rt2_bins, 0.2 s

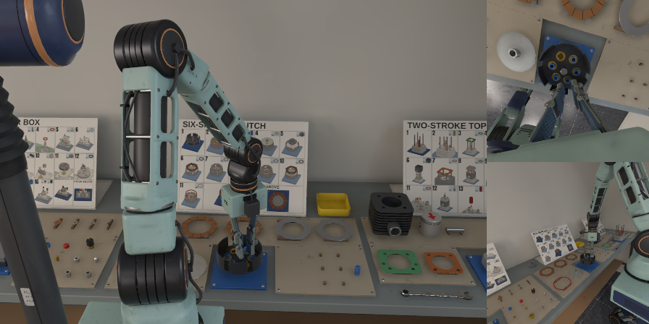R 367 -127 97, 0 0 -100, 51 -86 0, 18. Base. Camera -544 -196 824, 88 7 -47, 7 -100 -2

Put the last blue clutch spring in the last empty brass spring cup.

0 128 126 133 128 128 128 222 128 128 128
